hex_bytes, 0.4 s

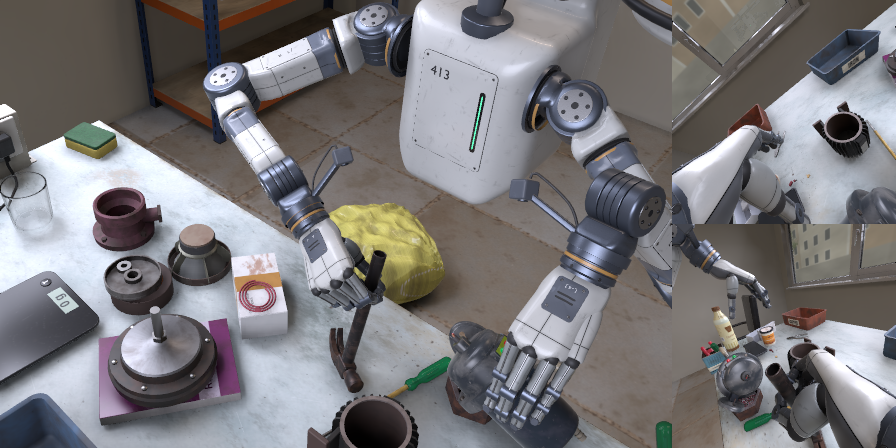R 97 722 699, 74 66 -14, -7 -13 -99, 0, tips 21 38 110, 19 52 109, 6 44 66, -10 41 62, -22 39 56. L 239 628 495, 0 100 0, 64 0 76, 96, tips 15 12 123, 21 -106 124, 4 -106 125, -13 -107 122, -28 -104 102. Camera 874, 3 64 76, 100 -5 0

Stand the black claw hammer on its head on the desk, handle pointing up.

75C8F4730716967A01FFF8097FF8027FE7F47FC8008037C68007FD7DC80A80B7DF800800800800800800000800800800800800800800800800800800800800800800
